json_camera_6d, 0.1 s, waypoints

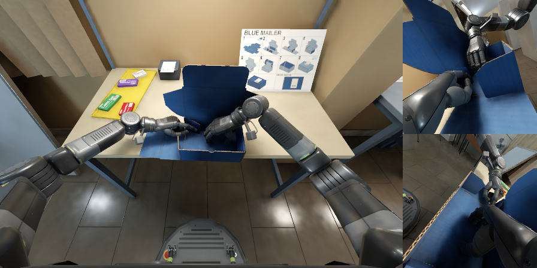R 72 33 650, 0 61 79, -100 -7 5, 53, tips 15 14 124, 21 85 125, 4 80 124, -13 81 122, -27 84 109. L -80 10 684, 55 53 65, -79 59 18, 0, tips 32 -78 94, 30 -110 121, 6 -40 65, -10 -38 59, -22 -37 55. Base. Head 0 49. Camera 1335, 0 -60 -80
{"right": {"position": [0.072, 0.033, 0.650], "rotation": [-0.084, 0.792, -0.605, -0.996, -0.069, 0.048], "gripper": 0.053, "thumb": [0.015, 0.014, 0.124], "index": [0.021, 0.085, 0.125], "middle": [0.004, 0.080, 0.124], "ring": [-0.013, 0.081, 0.122], "little": [-0.027, 0.084, 0.109]}, "left": {"position": [-0.080, 0.010, 0.684], "rotation": [0.288, 0.607, -0.741, -0.787, 0.591, 0.178], "gripper": 0.000, "thumb": [0.032, -0.078, 0.094], "index": [0.030, -0.110, 0.121], "middle": [0.006, -0.040, 0.065], "ring": [-0.010, -0.038, 0.059], "little": [-0.022, -0.037, 0.055]}, "base": [0.000, 0.000, 0.000], "head": [0.001, 0.851]}

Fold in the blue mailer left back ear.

{"right": {"position": [0.075, 0.042, 0.658], "rotation": [-0.083, 0.787, -0.612, -0.997, -0.062, 0.056], "gripper": 0.053, "thumb": [0.015, 0.013, 0.124], "index": [0.021, 0.083, 0.126], "middle": [0.004, 0.081, 0.125], "ring": [-0.013, 0.081, 0.122], "little": [-0.027, 0.083, 0.109]}, "left": {"position": [-0.107, 0.018, 0.675], "rotation": [0.288, 0.607, -0.741, -0.787, 0.591, 0.178], "gripper": 0.000, "thumb": [0.033, -0.078, 0.095], "index": [0.029, -0.111, 0.121], "middle": [0.006, -0.040, 0.064], "ring": [-0.010, -0.038, 0.059], "little": [-0.022, -0.038, 0.055]}, "base": [0.000, 0.000, -0.001], "head": [-0.004, 0.852]}
